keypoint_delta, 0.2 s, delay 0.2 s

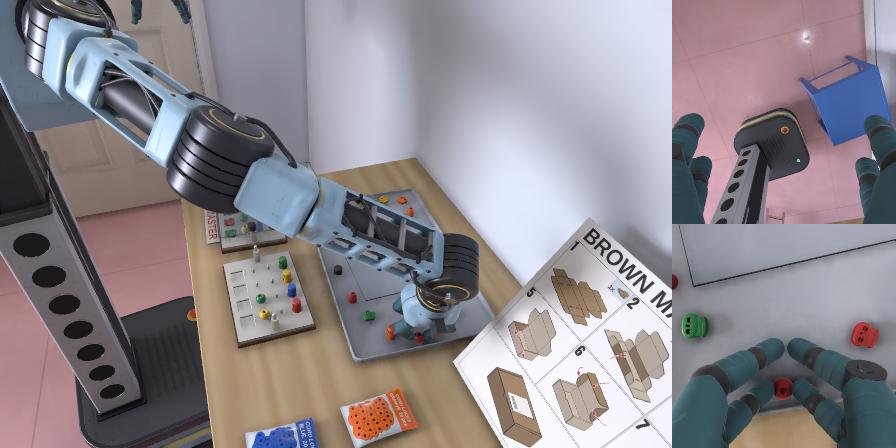R 142 631 489, -3 94 34, 100 0 9, 1, tips 19 -7 131, 19 10 131, -19 14 132, -19 -16 132. L -464 413 1332, 0 100 0, 100 0 7, 112, tips 19 66 131, 19 -66 131, -19 -66 131, -19 66 131. Base. Camera 660, 1 65 76, 100 -1 0

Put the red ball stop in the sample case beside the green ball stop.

R499486500504500501495500500t500507497i500491496m500490496r500509497 L500500500 B500500500
